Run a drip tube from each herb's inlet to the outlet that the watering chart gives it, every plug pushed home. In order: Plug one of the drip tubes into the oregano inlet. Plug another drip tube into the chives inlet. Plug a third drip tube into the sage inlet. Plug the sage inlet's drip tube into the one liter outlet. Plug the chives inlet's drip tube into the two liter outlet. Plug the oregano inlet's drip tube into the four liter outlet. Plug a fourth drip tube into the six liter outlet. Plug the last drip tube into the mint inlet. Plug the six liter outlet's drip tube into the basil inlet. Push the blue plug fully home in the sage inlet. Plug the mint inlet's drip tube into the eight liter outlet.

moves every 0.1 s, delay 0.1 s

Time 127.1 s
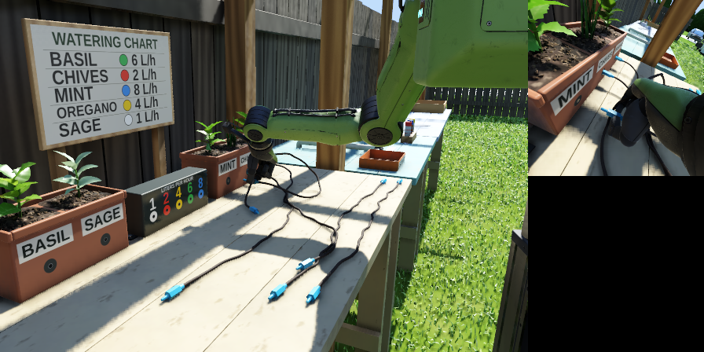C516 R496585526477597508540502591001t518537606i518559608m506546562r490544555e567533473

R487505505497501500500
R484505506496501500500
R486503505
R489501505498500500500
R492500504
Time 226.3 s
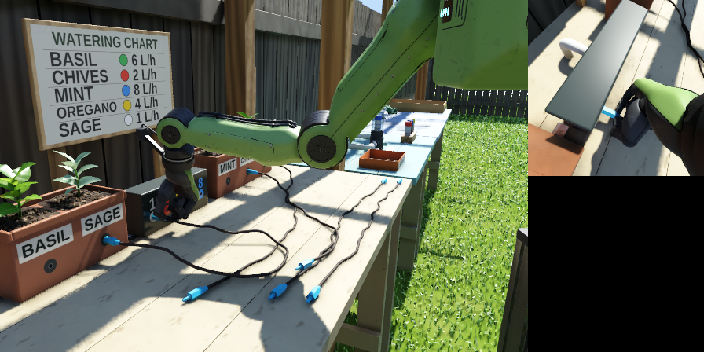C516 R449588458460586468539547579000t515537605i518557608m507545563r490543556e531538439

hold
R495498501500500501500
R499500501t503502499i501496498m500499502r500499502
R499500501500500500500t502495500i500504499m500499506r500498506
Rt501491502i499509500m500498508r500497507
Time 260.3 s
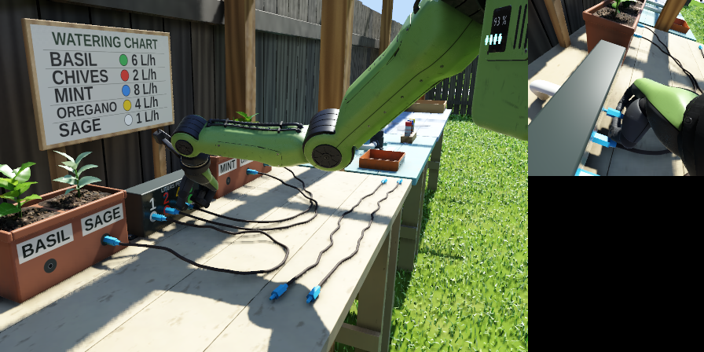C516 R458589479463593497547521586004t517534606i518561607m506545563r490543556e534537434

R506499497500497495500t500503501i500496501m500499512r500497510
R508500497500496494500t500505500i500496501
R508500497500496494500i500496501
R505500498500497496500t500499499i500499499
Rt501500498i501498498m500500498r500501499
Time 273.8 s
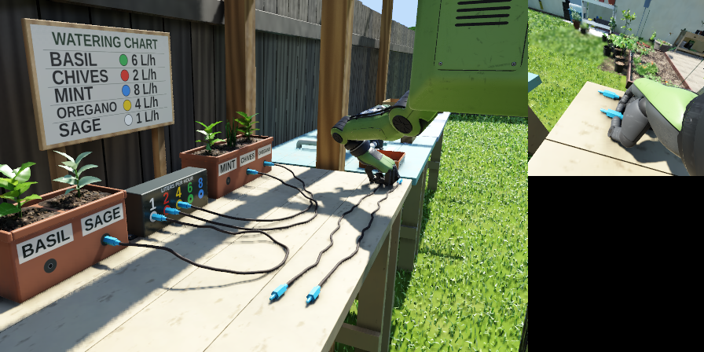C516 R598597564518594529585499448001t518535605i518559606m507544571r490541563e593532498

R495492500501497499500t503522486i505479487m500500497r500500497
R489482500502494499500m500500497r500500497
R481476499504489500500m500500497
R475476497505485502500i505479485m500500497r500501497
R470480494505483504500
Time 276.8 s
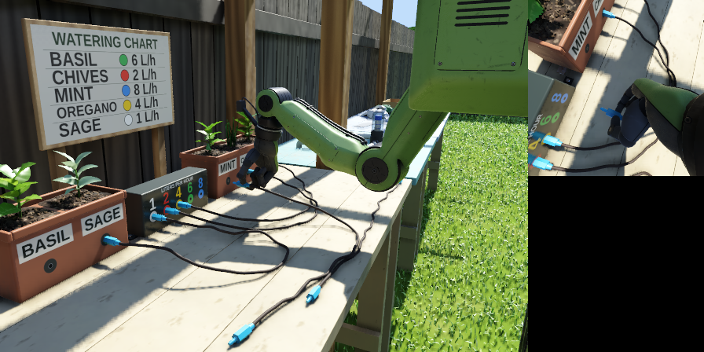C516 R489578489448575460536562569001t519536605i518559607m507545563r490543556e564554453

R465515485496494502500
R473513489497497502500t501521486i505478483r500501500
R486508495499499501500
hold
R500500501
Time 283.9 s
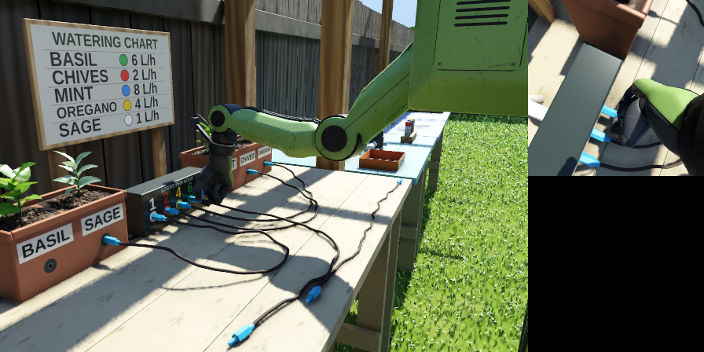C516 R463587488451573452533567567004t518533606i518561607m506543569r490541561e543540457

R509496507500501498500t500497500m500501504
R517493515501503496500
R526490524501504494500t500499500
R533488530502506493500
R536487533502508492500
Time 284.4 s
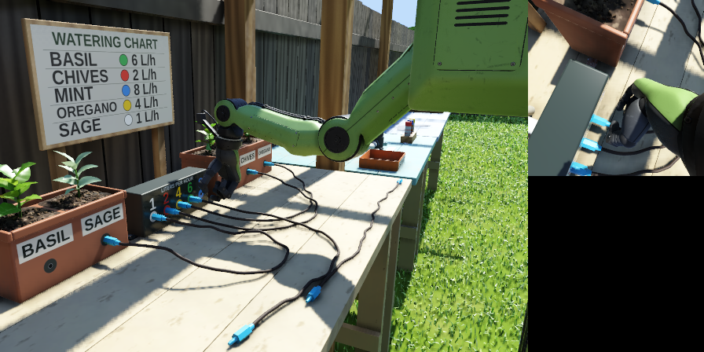C516 R470584494453576454539564566013t518527606i517567608m506543574r490540566e546540460

R538489535502509491500
R538492537503509491500
R539494537503510492500
R540496537503511492500
R539498537503511492500
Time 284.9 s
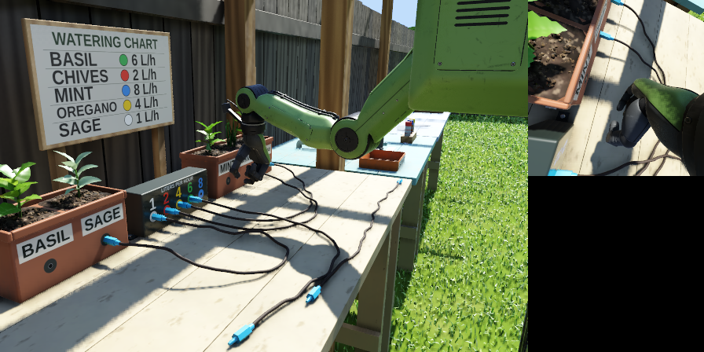C516 R488580511458583464556555562013t518527607i517567608m506543575r490540566e554541471

R540500537503511492500
R541500537503512492500
R542501536503513492500
R542502535502513492500
R543503533502514491500
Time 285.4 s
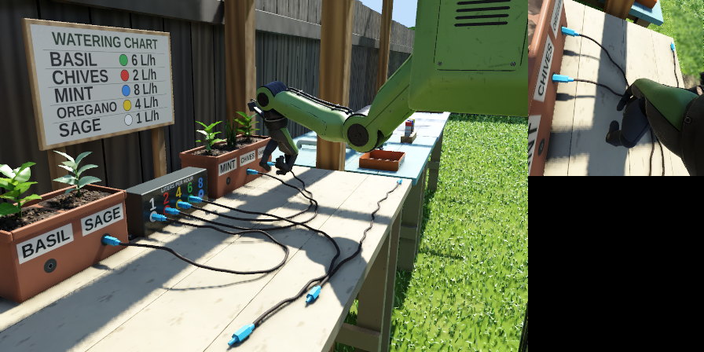C516 R511579533465591479577541548013t518527607i517567608m506543575r490540566e563539482

R544503532502515491500
R545503530501516491500
R545504528501517491500
R544504525501517492500
R543503522501517492500
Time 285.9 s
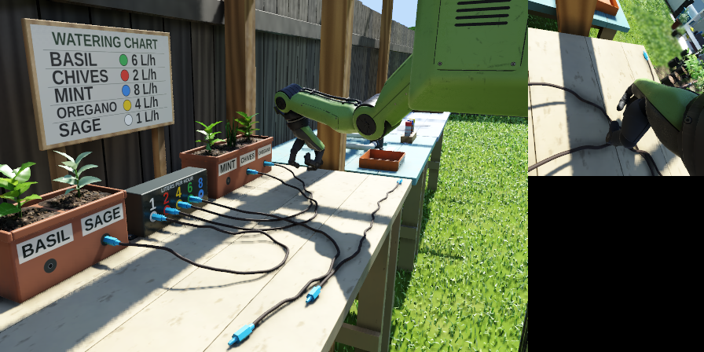C516 R535582550476596489593526525013t518527607i517567608m506543575r490540566e571533492

R543501518500517492500
R542501515500517492500
R541500513500518493500
R541500510500518493500
R540498508500517493500
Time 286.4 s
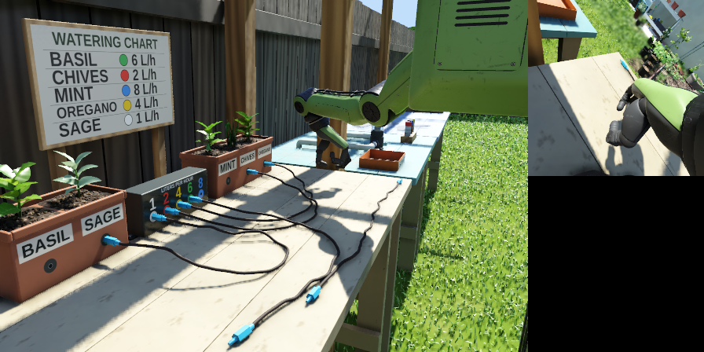C516 R557583560487599495599513494013t518527607i517567608m506543575r490540566e575526500

R539498505500517493500
R538497504500518493500
R539496502501518493500
R539496500501517492500
R539496499501517492500
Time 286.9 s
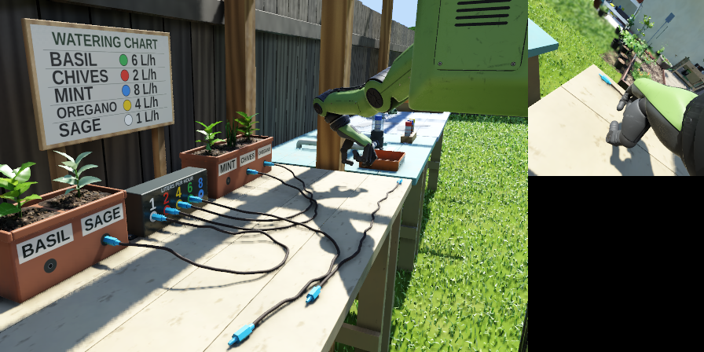C516 R578582563498600497593500462013t518527607i517567608m506543575r490540566e580518506

R539496498502517492500
R539496497502516492500
R539498495503515491500
R537500495503512490500
R529503495504507490500
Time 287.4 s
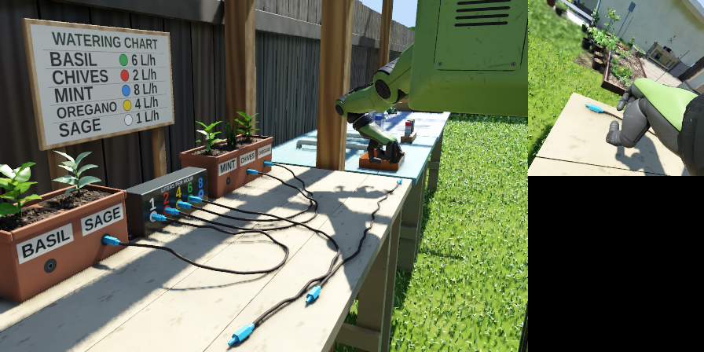C516 R600580562513599499576490436013t518527607i517567608m506543575r490540566e586513509

R520504497504503491500
R510504498
R503501499501500498500
hold
hold
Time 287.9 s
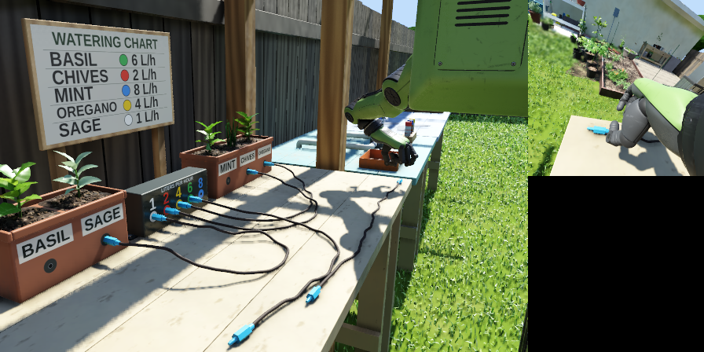C516 R610581561525597503570484431013t518527607i517567608m506543575r490540566e591517508

hold
hold
hold
R499500499
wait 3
R501507502503496498500
R502514504506492497500
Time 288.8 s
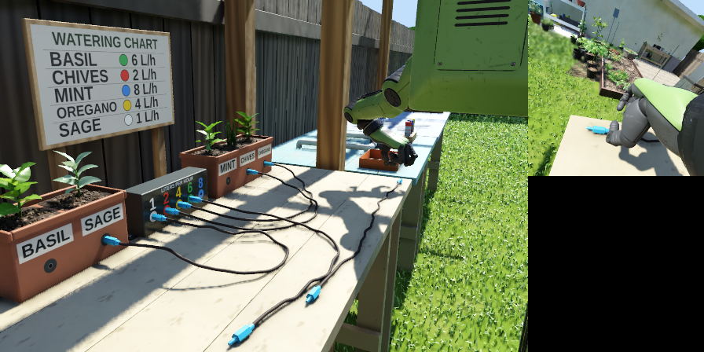C516 R609581560525597503570484431013t518527607i517567608m506543575r490540566e591517508

R503519504507489496500
R503519504508489497500
R501519502507490498500
R500518501506492499500
R500516501504494500500
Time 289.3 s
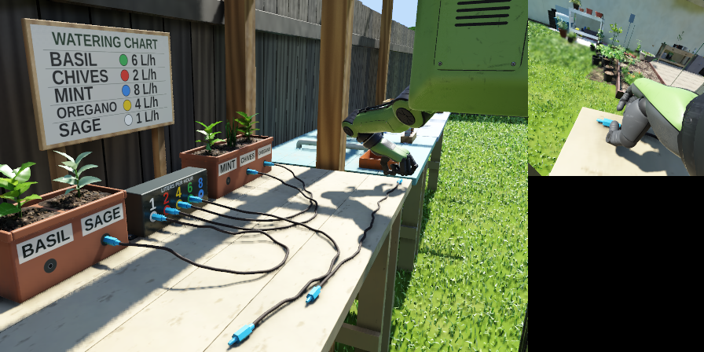C516 R611590563528594519580488442013t518527607i517567608m506543575r490540566e597528501

R500513501503496501500t500503500i500497500
R500509500502498501500t500504499i500496499m500500499
R500506500t500502500i500498500
R500503499501499500500t500504498i501496498m500500499r500501499
Rt500508497i501492496m500500497r500500497
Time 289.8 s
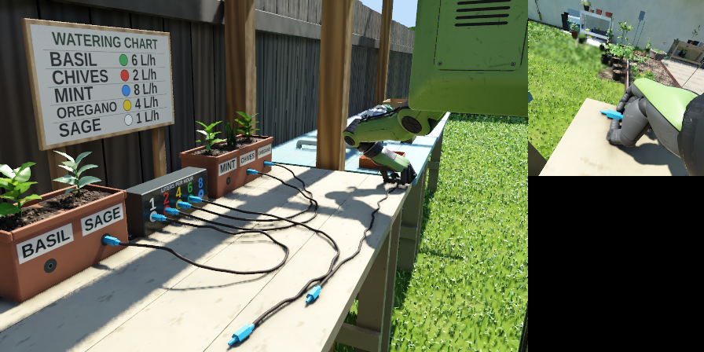C516 R610596563526593526584491447008t518530606i518564607m506543574r490540566e598531499

Rt501510496i502490495m500500497r500500497
R501501500t499497502i499502502m500500502r500500502
Rt500499501i500499501m500500502r500500502
R499499500t500500501m500500501r500501500
R494492500499498500500m500501498
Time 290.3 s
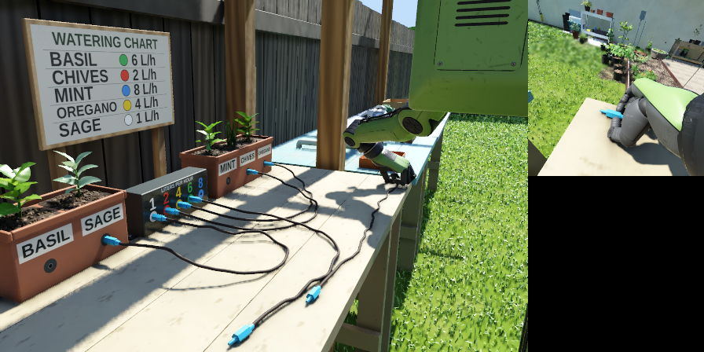C516 R610596563526593526585491447003t518534604i518561606m506543573r490540565e599532498

R487483500499495499500t500502500i501497500
R479477500499491500500t500503500r500500499
R471476501500486503500t500504499i500496499m500500499r500500499
R467480502500484504500t500504498i500495498m500500498r500500498
R465484502500483505500t500505498i501494498
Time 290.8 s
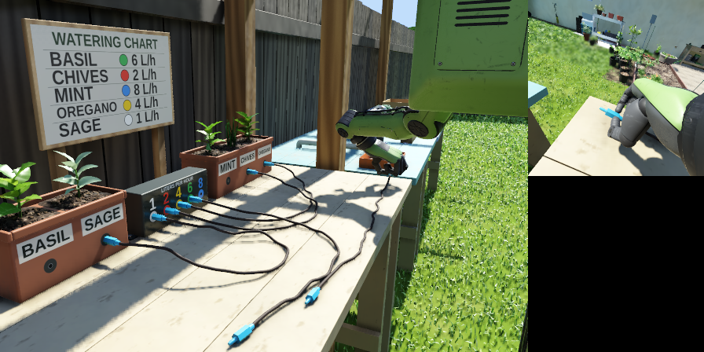C516 R602588564521593529591492459002t518535606i519559607m506544571r490541563e602534497

R464487501499482506500t500506497i501494497
R463488500499482506500t500507497i501493497m500500499r500500499
R462489497499482506500t500508496i501492496m500500498r500501498
R461489495498482506500t501509496m500500497r500501498
R460489493497483506500t501510495i502491495m500500497r500501498
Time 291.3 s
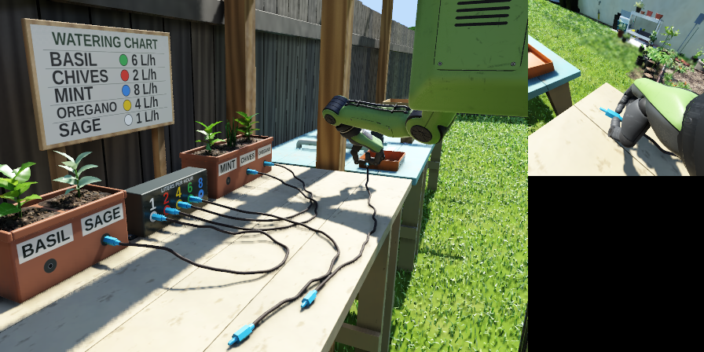C516 R582581564502595531599502490002t518535606i518558608m507544569r490541561e602536494

R459489492497483506500r500500498
R460490489497482505500
R460490487496482505500t501511494i502489494m500501498r500501498
R460491485496483505500
R460493484496483505500t501512494m500501498r500501498
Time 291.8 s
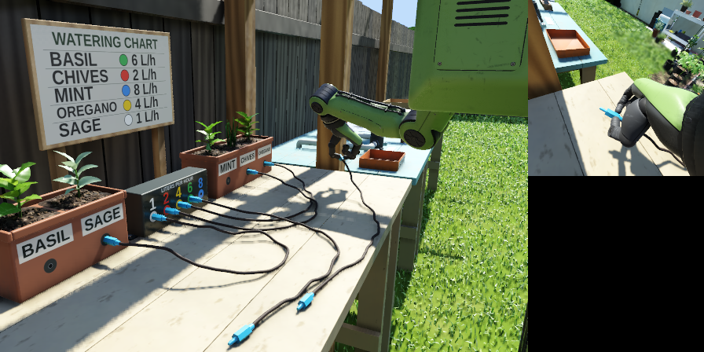C516 R561575559483596523597512522001t519535606i519558608m507544565r490542558e597539492

R461495482496482504500
R462495480496482504500
R462496478496482504500
R462498477496482504500
R461500476496482504500
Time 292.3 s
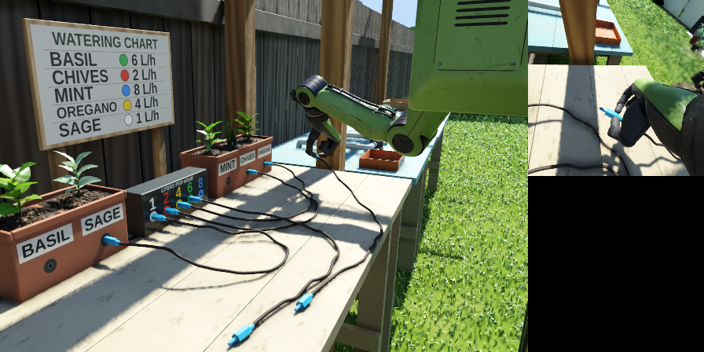C516 R542572550472595510586521548002t519535607i519558608m507545563r490543556e589543488

R461502476496483504500
R461504476496483504500
R461507476496482504500
R460511476496482505500
R458514477496483505500
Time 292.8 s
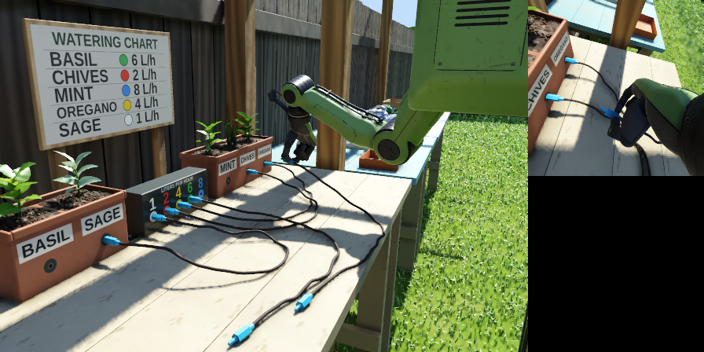C516 R520574535464593490561532572002t519535607i519558608m507545563r490543556e579546481

R459517480497485505500
R461519483497488505500t501515491i502486491m500500499
R467519487497492504500t501517490i502484489
R475515490498495504500t502519488i504482488
R486509495t502521486i504481486
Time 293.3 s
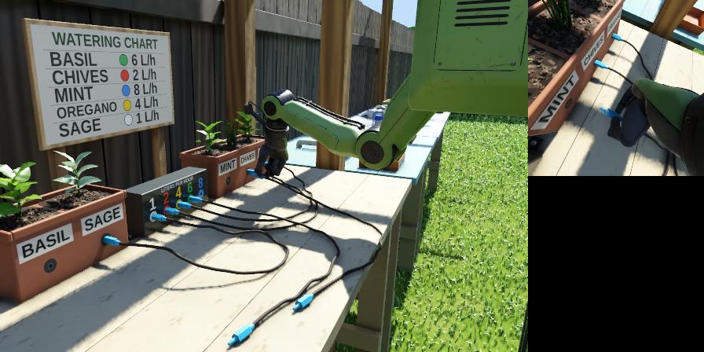C516 R500582525461588475539541583001t519535607i518558608m507545563r490543556e568547473

hold
Rt502519488i504483488
Rt501514491i503486491m500500499r500501499
R500500499t500512493i502489493
hold
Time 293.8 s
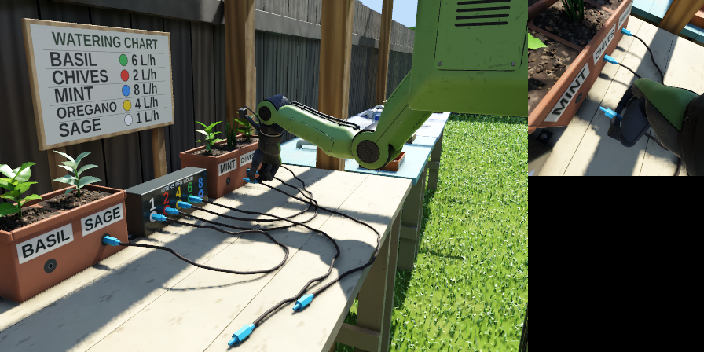C516 R496585524459587474536542583001t519535607i518558608m507545562r490543556e566547472

R497501501499499499500t501512493m500500501r500499500
R493504505498497497500
R488505508497496496500
R486505509497497497500
R487503508498498499500t501513492i503488492
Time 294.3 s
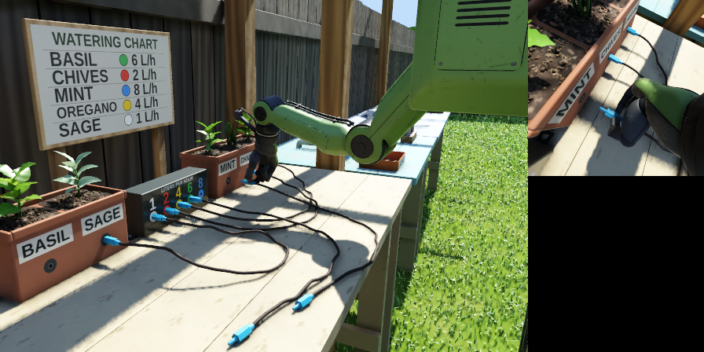C516 R494586526463588470535543583001t518535607i518558608m507545563r490543555e562543474

R490501506499498500500t501516491i503485491
R494500504t500512493i501489493
R497499502
Rt501512493
hold
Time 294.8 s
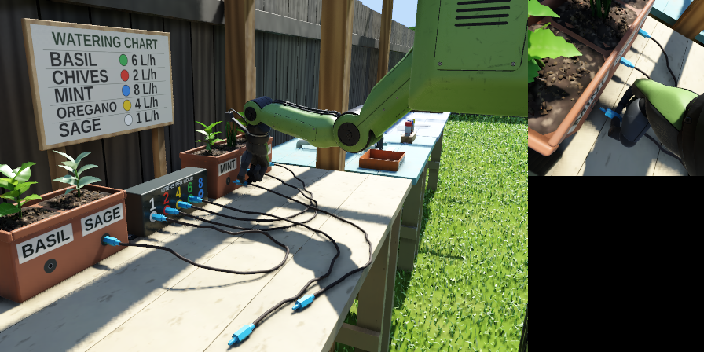C516 R489587528465588467533545583001t518535607i518558608m507545563r490543555e556538477

hold
hold
R500500501
R500501502
hold
hold
